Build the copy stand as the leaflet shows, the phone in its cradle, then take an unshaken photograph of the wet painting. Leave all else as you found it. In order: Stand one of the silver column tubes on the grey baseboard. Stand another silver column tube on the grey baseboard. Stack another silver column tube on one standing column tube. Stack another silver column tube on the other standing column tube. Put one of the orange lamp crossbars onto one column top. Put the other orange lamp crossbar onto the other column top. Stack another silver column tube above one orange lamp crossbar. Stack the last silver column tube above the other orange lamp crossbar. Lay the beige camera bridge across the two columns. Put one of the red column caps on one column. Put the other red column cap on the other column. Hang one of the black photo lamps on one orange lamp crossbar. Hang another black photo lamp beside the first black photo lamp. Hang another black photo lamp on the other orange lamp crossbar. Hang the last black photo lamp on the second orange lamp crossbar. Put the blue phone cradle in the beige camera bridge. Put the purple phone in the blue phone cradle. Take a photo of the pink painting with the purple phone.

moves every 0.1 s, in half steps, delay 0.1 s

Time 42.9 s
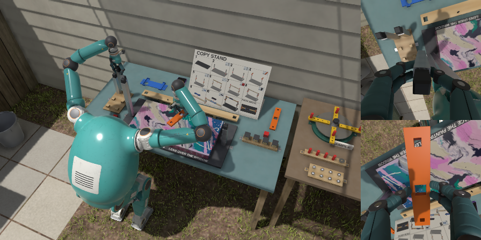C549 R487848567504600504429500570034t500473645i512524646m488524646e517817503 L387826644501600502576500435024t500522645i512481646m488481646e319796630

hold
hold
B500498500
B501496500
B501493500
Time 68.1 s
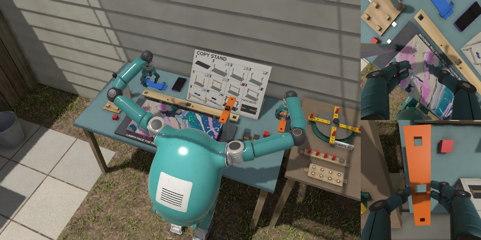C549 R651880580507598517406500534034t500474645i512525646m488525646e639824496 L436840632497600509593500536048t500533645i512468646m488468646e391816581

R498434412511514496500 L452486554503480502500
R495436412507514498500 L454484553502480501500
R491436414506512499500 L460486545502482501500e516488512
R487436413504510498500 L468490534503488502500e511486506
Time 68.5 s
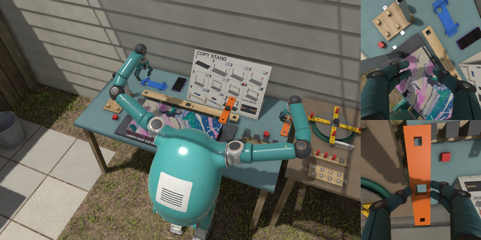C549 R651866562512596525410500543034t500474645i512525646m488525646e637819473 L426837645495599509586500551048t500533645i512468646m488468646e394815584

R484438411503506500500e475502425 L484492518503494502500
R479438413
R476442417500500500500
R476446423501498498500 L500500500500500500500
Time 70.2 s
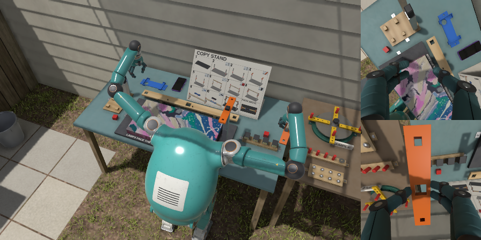C549 R638842531514595528411500545034t500474645i512525646m488525646e621820448 L416835651493599510583500556048t500533645i512468646m488468646e390813587

B495531501
B494533501
B494535501
B494537501
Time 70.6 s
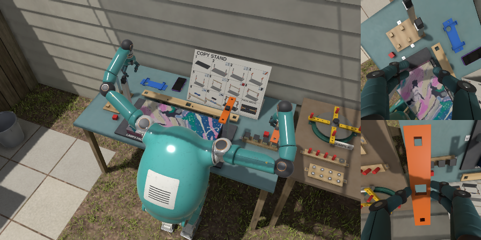C549 R625842534514595528411500545034t500474645i512525646m488525646e608820451 L403835653493599510583500556048t500533645i512468646m488468646e377813589

B494538501
B494537501
B494537501
B494535501
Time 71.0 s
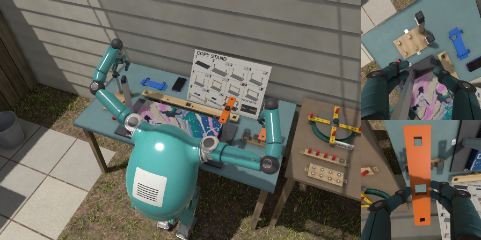C549 R609842539514595528410500545034t500474645i512525646m488525646e593820455 L386835657493599510583500556048t500533645i512468646m488468646e361813593

B494533501
B494531501
B495528501
B496524501
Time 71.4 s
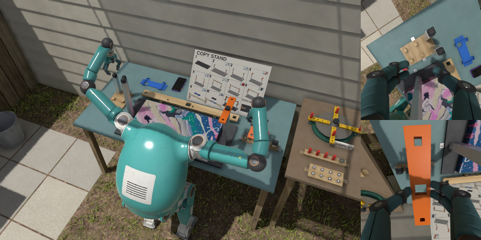C549 R594842542514595529410500544034t500474645i512525646m488525646e578820459 L372835660493599510582500557048t500533645i512468646m488468646e347813596

B497519501
B498515500
B498510500
Ri500478492 B499505500
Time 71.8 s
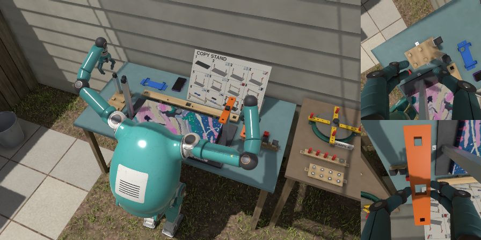C549 R586842545514595529410500544034t500474645i512525646m488525646e570820461 L363835662493599510582500557048t500533645i512468646m488468646e338813598

hold
hold
hold
hold
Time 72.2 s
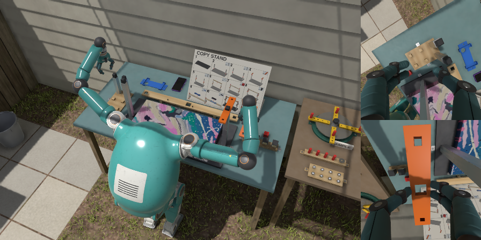C549 R585842545514595529410500544034t500474645i512525646m488525646e569820462 L361835662493599510582500557048t500533645i512468646m488468646e337813598

hold
R500494500e497490498 L500496500
R500484500e487466490 L500484500e500484497
R498468499e483444486 L498468499e500470497
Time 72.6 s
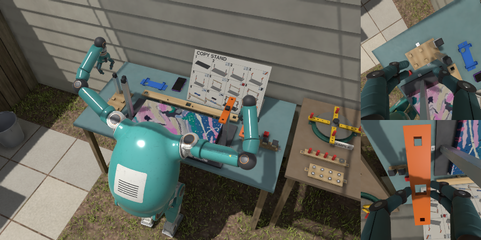C549 R585842545514595529410500544034t500474645i512525646m488525646e568820462 L361835662493599510582500557048t500533645i512468646m488468646e337813598

R500456497501500498500e483432486 L500456497501500498500e500460497
R500446497e485430490 L501446498e504454498
R500444500e488436496 L500444500e506452499
R500450500e492444497 L500452500e504454498
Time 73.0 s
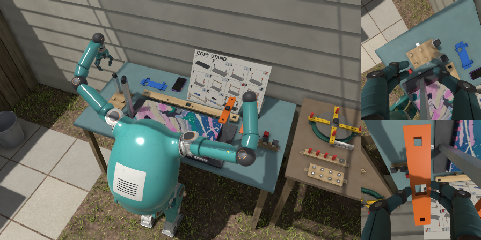C549 R584833544515595529410500544034t500474645i512525646m488525646e565806459 L361826662494599510582499557048t500533645i512468646m488468646e337805598

R500456500e494446495 L500456500e501458498
R500454500e492444494 L498456499502500501500e501456498
R500454500503500500500e494446495 L498456499e501458496
R498456499e495448493 L498456499e502456497
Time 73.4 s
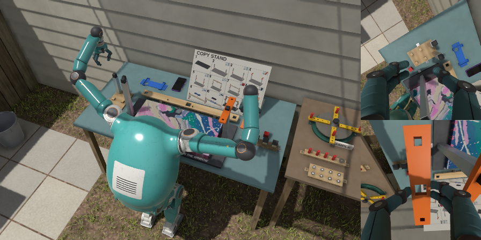C549 R584822544515595529410500544034t500474645i512525646m488525646e563794459 L361815662493599511582499557048t500533645i512468646m488468646e338795598

R498458499500500500500e497446495 L500458500e501456498
R500458500e497442498 L502458501e503456500
R502460501e497442498 L502462501e503458500
R500470503e495444496 L500472503e501464498
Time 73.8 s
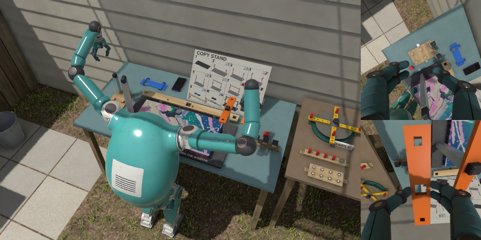C549 R584813544515594530410500544034t500474645i512525646m488525646e562782458 L361806662493599511582499557048t500533645i512468646m488468646e338786597

R500484503499500502500e497454498 L500488503497500500500e501474498
R500500503497500500500e499476502 L500502503
Re499494502
L500502500
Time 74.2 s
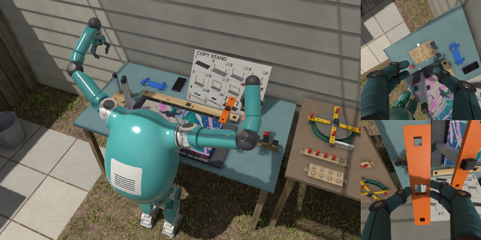C549 R585809545514595529410500544034t500474645i512525646m488525646e562773457 L361802662493599510582500557048t500533645i512468646m488468646e339780597

hold
hold
L500514513500490500500
L503532528500480500500
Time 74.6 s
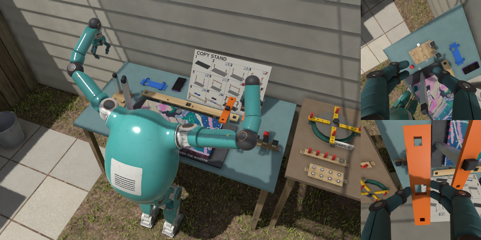C549 R585810545514595528410500544034t500474645i512525646m488525646e562773457 L361803662493599510582500557048t500533645i512468646m488468646e339781597

L504544534500476500500
L505550532498476499500
L504564534500474497500
L504576537498474496500
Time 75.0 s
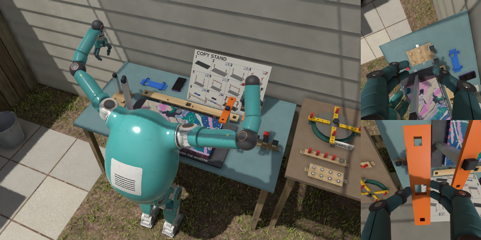C549 R585810545514595528410500544034t500474645i512525646m488525646e562773457 L362810668492599508574500568048t500533645i512468646m488468646e341783601

L503586538498476496500
L505592539497476495500
L504594537497476495500
L504594534497478495500
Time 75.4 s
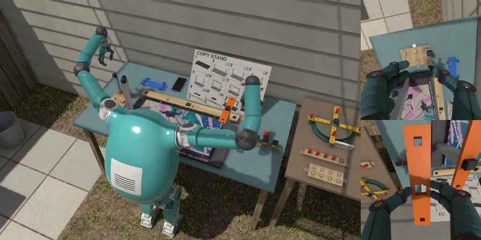C549 R585810545514595528410500544034t500474645i512525646m488525646e562773457 L363830677494600504558500582048t500533645i512468646m488468646e345789605

L502590530498480493500
L501584524498480493500
L501566518499484494500
L500544513500490497500
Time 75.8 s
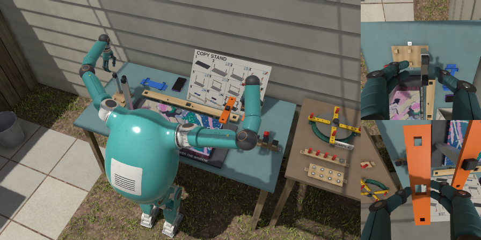C549 R585809545514595528410500544034t500474645i512525646m488525646e562773457 L364849683499600500544500590048t500533645i512468646m488468646e350797610

L499520507
L499506502500498500500
hold
hold
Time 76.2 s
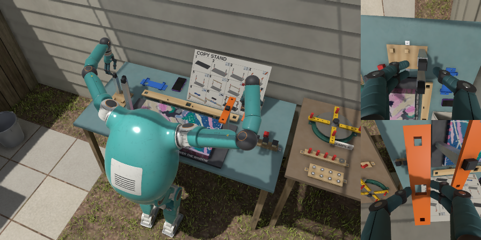C549 R585809545514595528410500544034t500474645i512525646m488525646e562773457 L364855685500600500540500592048t500533645i512468646m488468646e351800611

hold
L507522501
L513546503
L510564503
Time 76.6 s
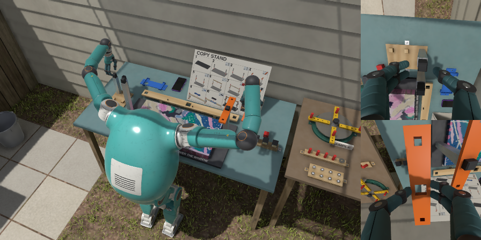C549 R585809545514595528410500544034t500474645i512525646m488525646e562773457 L365859685500600500540500592048t500533645i512468646m488468646e351801611

L503568502
L500560500
L500546500
L500526500
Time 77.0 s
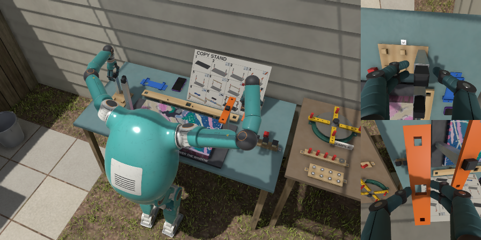C549 R584809545514595528410500544034t500474645i512525646m488525646e562773457 L366872685500600500539500592048t500533645i512468646m488468646e352807612

hold
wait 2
Lt500496500i500504500m500504500
Lt500495500
Li500504500m500504500
